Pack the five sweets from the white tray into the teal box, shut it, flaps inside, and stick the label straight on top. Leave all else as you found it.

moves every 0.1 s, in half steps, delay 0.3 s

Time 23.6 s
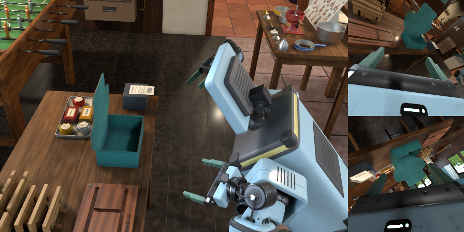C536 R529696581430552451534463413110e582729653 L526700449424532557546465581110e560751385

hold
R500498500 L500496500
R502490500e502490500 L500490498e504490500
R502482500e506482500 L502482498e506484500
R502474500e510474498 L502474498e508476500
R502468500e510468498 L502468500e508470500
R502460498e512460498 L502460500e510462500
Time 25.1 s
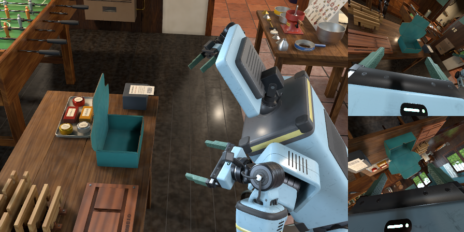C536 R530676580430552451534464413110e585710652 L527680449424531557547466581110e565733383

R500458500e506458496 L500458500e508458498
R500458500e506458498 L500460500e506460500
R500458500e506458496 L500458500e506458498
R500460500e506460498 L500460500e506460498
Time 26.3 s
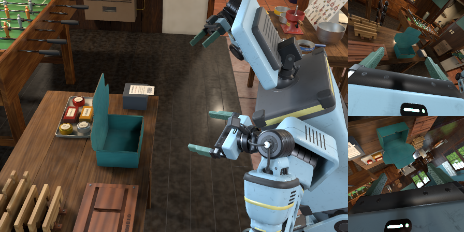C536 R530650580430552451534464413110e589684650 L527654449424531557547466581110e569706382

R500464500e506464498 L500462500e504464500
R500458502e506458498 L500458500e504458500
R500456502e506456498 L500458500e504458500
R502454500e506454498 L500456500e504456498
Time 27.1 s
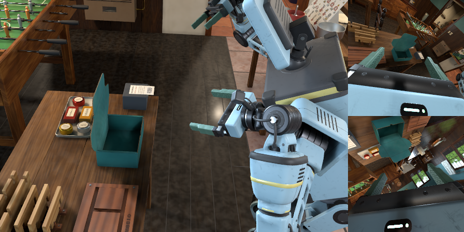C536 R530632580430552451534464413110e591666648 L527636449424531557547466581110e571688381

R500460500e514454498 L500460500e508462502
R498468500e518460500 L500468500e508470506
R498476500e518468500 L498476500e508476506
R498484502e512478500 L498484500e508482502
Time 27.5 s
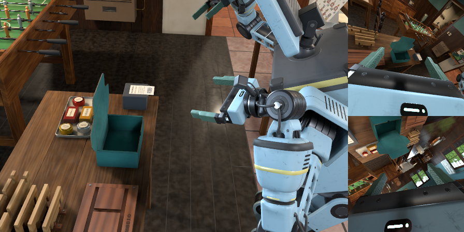C536 R530622580430552451534464413110e593656648 L527626449424531557547466581110e572678381

R496494502500500498500e504490498 L498494500500500498500e506488500
R498498500 L498498500
R500498500
hold
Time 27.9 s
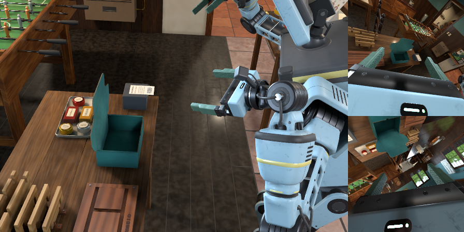C536 R530618581430552451534463413110e597649648 L526622449424532557547466581110e574673382

hold
hold
B501499501
B508497505
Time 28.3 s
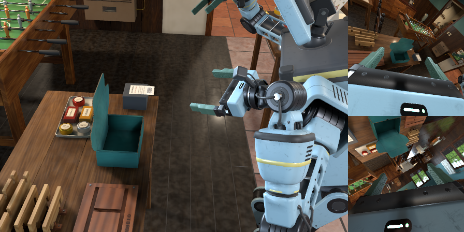C536 R529618581431553451534463413110e597649647 L526622449424532557547465581110e574672382

B517492511
B528488517
B538484522
B546480528
B552477532
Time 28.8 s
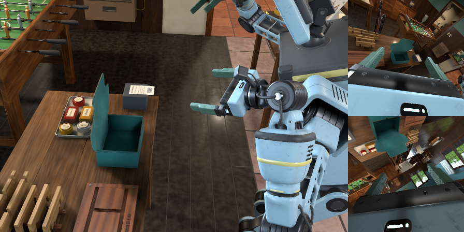C536 R526618581431552450535464414110e592649649 L525622449423531556546465582110e574672384

B557476535
B560475537
B561474538
R498500498 B561474537
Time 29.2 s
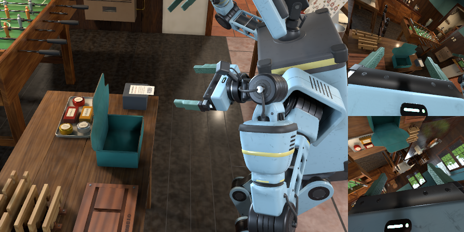C536 R500618585436552444543463417110e555649660 L511622454419532548538465586110e565672394

B559475535
B554477533
B548480530
B541483526
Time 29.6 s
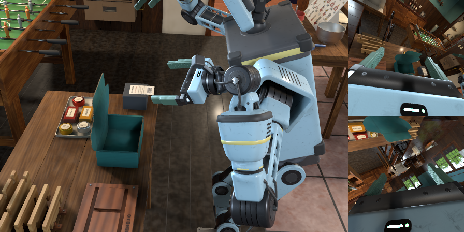C536 R473618586442553437551463422110e525649665 L497622457414532540529465589110e558672401

B533486520
B523490514
B512494508
hold
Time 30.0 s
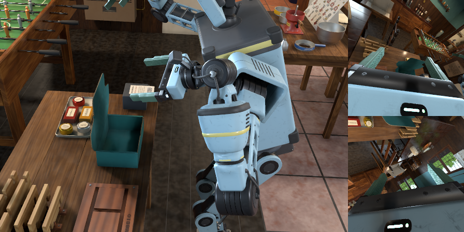C536 R445618584449553432558463428110e488649668 L482622458411532531520465592110e548672409

hold
hold
hold
hold
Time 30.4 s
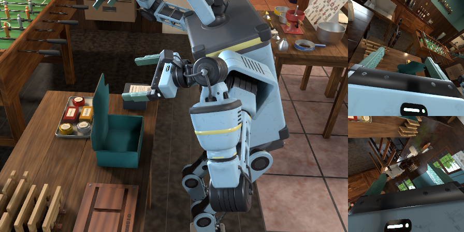C536 R440618583450553431560463429110e483649668 L479622458410532529518465592110e547672410

hold
hold
R500522512488492486500
R497548526473486473500
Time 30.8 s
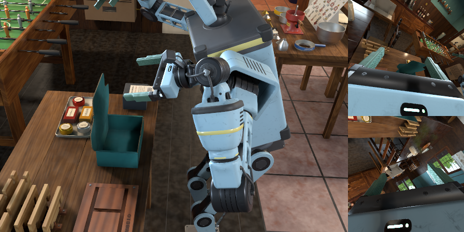C536 R440618583450552431560463429110e483649668 L480622458410532530518465592110e547672410

R493562534463484463500
R493560534457484457500
R493558532455486455500
R493554528455490457500
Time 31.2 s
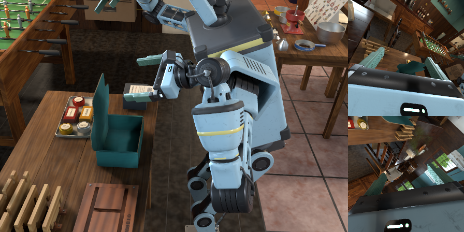C536 R440625587462549421558447439110e489659673 L480622458410532530518465592110e547672410

R490548522455496457500
R490544518453500457500
R490538514453504459500
R488536512455508459500e542570487
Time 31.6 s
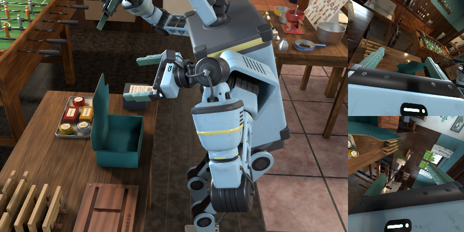C536 R439636593481531407543417464110e496672676 L480622458410532530518465592110e547672410

R484532510455512457500e542566485
R480532508457514457500
R478532506459516455500
R474532503463518453500
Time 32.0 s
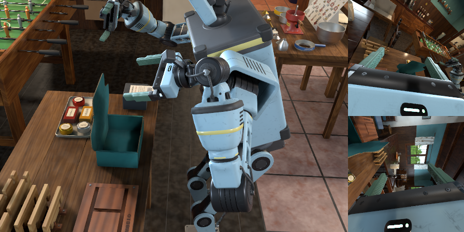C536 R437645596484502401514401496110e505686675 L480622458410532530518465592110e547672410

R466536499467520451500
R460538497469522451500
R454542491471522449500
R450546489473522447500
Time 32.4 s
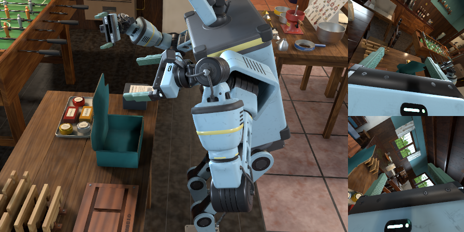C536 R432652598468480407482405527110e514697673 L480622458410532530518465592110e547672410

R444550485475522447500
R444554483477522446500
R446556485479520450500
R450556487481518456500
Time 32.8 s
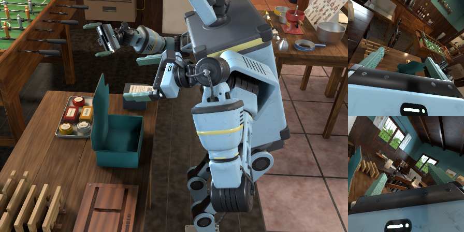C536 R422661596446477419455427551110e518697674 L480622458410532530518465592110e547672410

R452558489485516458500
R452564493491514458500
R452568495495514456500e450438497
R454570495499514454500e448444487
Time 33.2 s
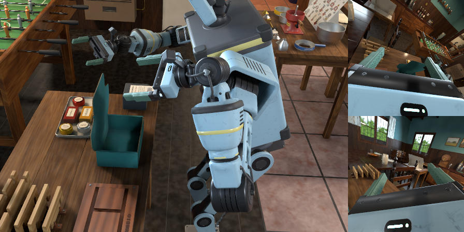C536 R410673592428487432442457569110e510687678 L480622458410532529518465592110e547672410

R456574493501514452500e442436481
R458578491503518448500e433428473
R462578489507522444500e429422461
R470580487509524442500e429420447
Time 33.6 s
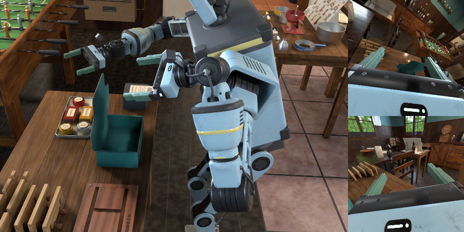C536 R400686591420507440440480577110e499674677 L480622458410532530518465592110e547672410

R476576491513528444500
R484576494517532446500
R494576494517534446500
R502574492517534448500
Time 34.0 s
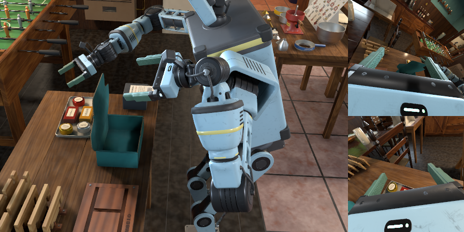C536 R390705588422545456451502587110e481655665 L480622458410532529518465592110e547672410

R514576484517534448500e454488407
R528572477517532450500
R536558477515526456500
R536542483511520464500
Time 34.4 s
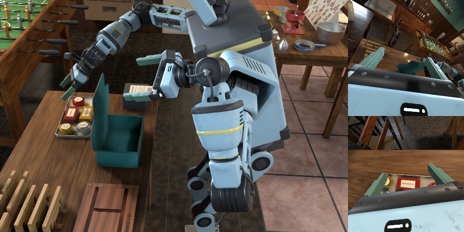C536 R388719587435573478473505596110e472650652 L480622458410532530518465592110e547672410

R522522492506512480500
hold
hold
R500500498
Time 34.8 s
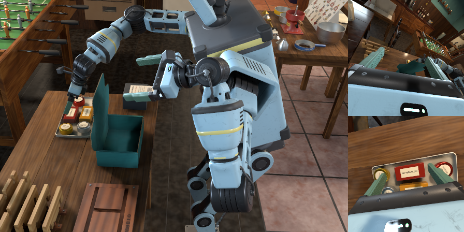C536 R394732582460592497494501600110e466652636 L480622458410532529518465592110e547672410

hold
hold
hold
hold
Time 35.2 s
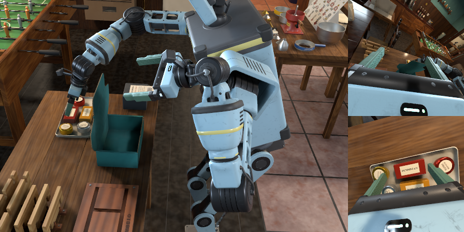C536 R395732582462593498496500600110e466652635 L480622458410532530518465592110e547672410

R498516504
R494532510
R494538510
R496534506
R500532502e498514488
R500526500
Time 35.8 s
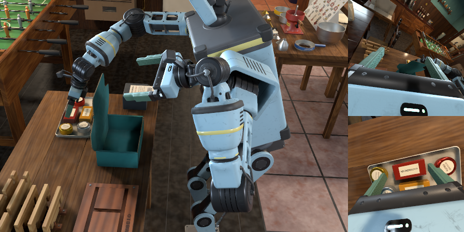C536 R395736583462593498496500600110e466655634 L480622458410532530518465592110e547672410

R500514502
hold
R500500500
hold
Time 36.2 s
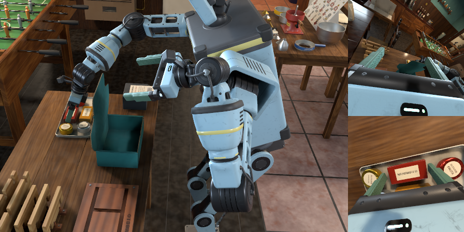C536 R394743584462593498496500600110e466658632 L480622458410532530518465592110e547672410

R500500500500500498495
hold
R500500500500500500495
hold
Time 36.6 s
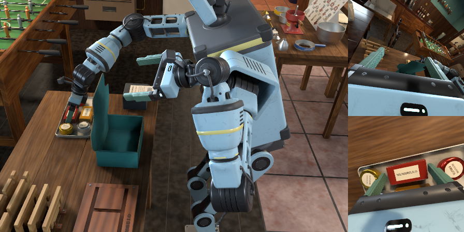C536 R395743584462593498496500600110e466659632 L480622458410532530518465592110e547672410

R500500500500500500495
hold
R500500500500500500495
hold
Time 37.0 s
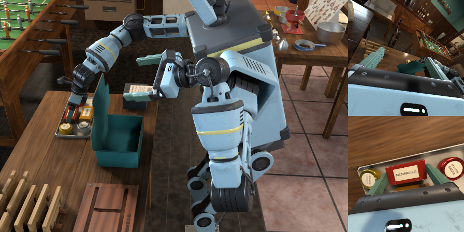C536 R395743584463593498496500600100e466659632 L480622458410532530518465592110e547672410

hold
R500468500
R500438504
R505424530
R521432558500498498500e517450570
R543440567500500500500e528446583
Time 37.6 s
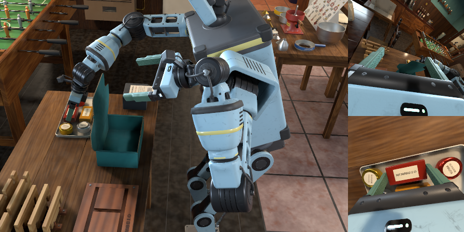C536 R394739584463593498496500600100e466658633 L480622458410532530518465592110e547672410

R567448561
R585456548502504500500
R595458538
R601464530500504498500
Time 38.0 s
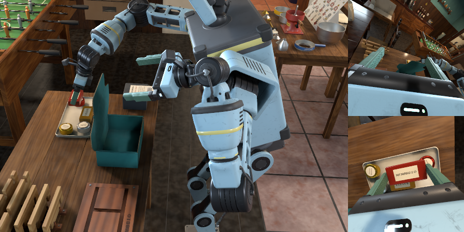C536 R401725595462593498495500600100e470647647 L480622458410532530518465592110e547672410

R603470524e545478559
R604478516e543482551
R606484506e535490537
R604488484
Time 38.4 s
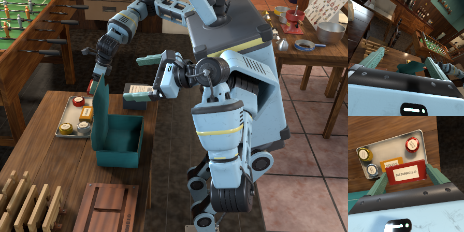C536 R422717603463593499498500600100e480641664 L480622458410532530518465592110e547672410

R597492460
R577496434
R556504415502500498500e443498429
R534508401e432498405
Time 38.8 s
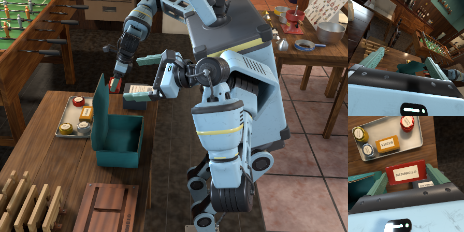C536 R446713600463593499498500600100e486638671 L480622458410532530518465592110e547672410

R518508396500502500500e436504391
R506510394e444512389
R498510392500502502500e454516387
R496516394e464520389
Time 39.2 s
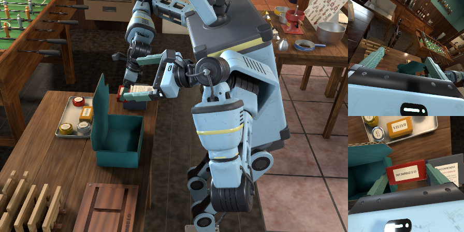C536 R455715583464593500499499600100e476638659 L480622458410532529518465592110e547672410

R490518392498502502500e474518393
R484524396e482524396
R480524400e490526402
R480520416500500500500e496522420
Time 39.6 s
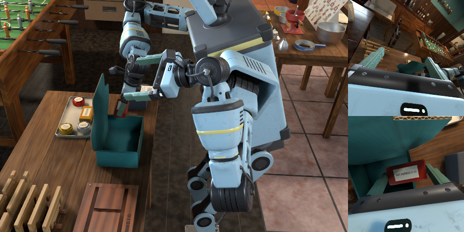C536 R454717559463593501501499600100e466641634 L480622458410532529518465592110e547672410

R483514438e501516442
R489506468
R496502490
hold
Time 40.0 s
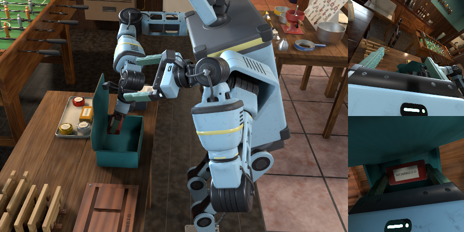C536 R450723538463593501502499600100e463647610 L480622458410532529518465592110e547672410

hold
hold
hold
R500498502
R500498504
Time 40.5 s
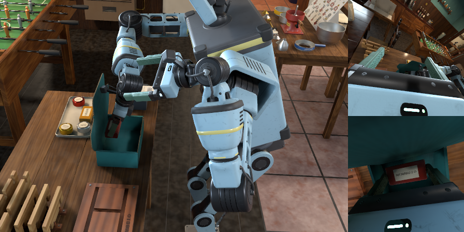C536 R450723537463593501502500600100e463648609 L480622458410532530518465592110e547672410

hold
hold
hold
R496528498
R492558500
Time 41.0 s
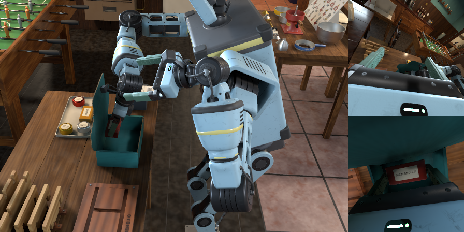C536 R449723537463593501502500600100e463647610 L480622458410532530518465592110e547672410

R492578500e504544488
R490578500e504542488
R494564500e506538490
R500544500e504528494
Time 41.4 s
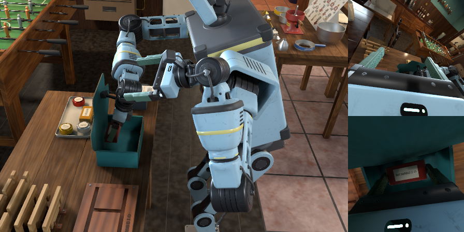C536 R448731537463593501502499600100e463652609 L480622458410532530518465592110e547672410

R500520500
hold
hold
hold
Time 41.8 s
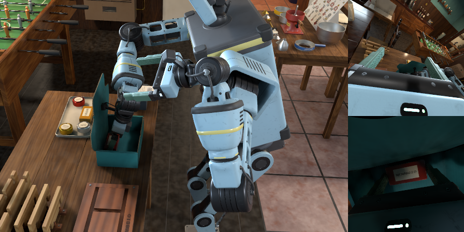C536 R447744537463593501501500600100e464659607 L480622458410532530518465592110e547672410

R500500500500500500510
hold
hold
hold
hold
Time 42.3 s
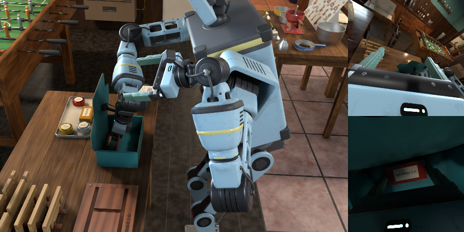C536 R447744537463593501501500600108e464660607 L480622458410532530518465592110e547672410

hold
R504470500
R506440502
R508418506e494446518
R510414520e495440528
R507430552500496500500e497448558
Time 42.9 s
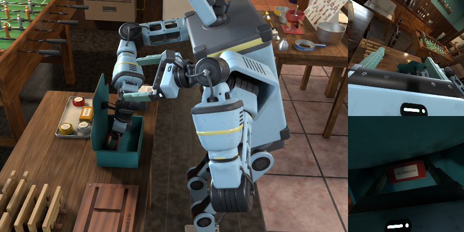C536 R448740537463593501501500600110e464659607 L480622458410532530518465592110e547672410

R504458584500492500500e500464590
R500472600500492500500e508470604
R500480604500492498500e518476608
R500484602500492498500e526478607
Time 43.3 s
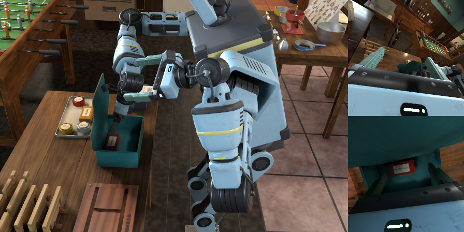C536 R450724545463593500499500600110e463647615 L480622457410532530518465592110e547673410

R500490604502494498500e532484605
R496492604502494498500e542488605
R494494604500494498500e552490603
R490500602500496498500e558494601
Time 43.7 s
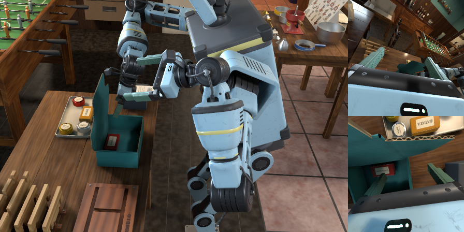C536 R450720567463593497493500600110e467642638 L480622458410532530518465592110e547672410

R484506600500496498500e560498587
R466502593
R448500581500500498500
R425506552500506498500
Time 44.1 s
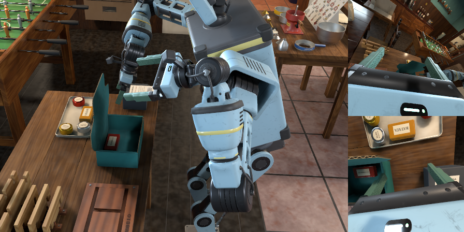C536 R448719590464593496489500599110e478640661 L480622458410532530518465592110e547673410

R406510520500508498500e477500474
R402520490502510498500e453502445
R407528468502510498500
R429542445500510498500
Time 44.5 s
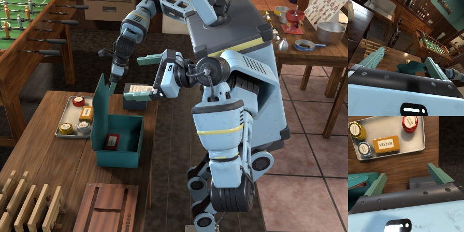C536 R435720605465594496491500600110e487640672 L480622458410532530518465592110e547672410

R451550435500508500500
R475548437
R493538448
R501520470
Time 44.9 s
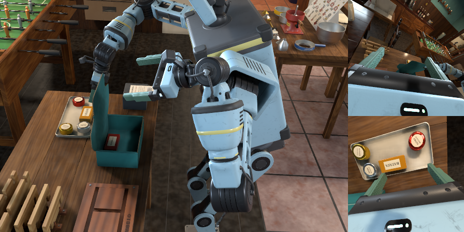C536 R417727597467594499498500600110e476643658 L480622458410532529518465592110e547672410

R502506488
Re498494496
hold
hold
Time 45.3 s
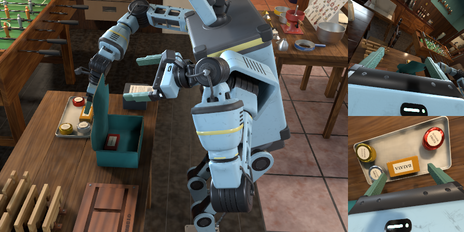C536 R415733588467594500499500600110e470648648 L480622458410532530518465592110e547672410

R492512494
R482526488
R484534486
R488532492
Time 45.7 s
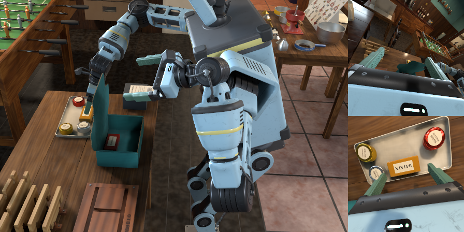C536 R415734588466594500498500600110e470648647 L480622458410532530518465592110e547672410

R496530496
R498526500
R500518500
hold
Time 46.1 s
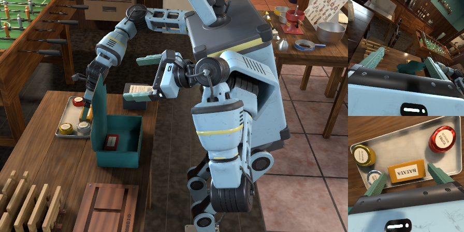C536 R411741586467594499498500600110e468652643 L480622458410532530518465592110e547672410

hold
hold
R500500500500500500495
hold
R500500500500500500495
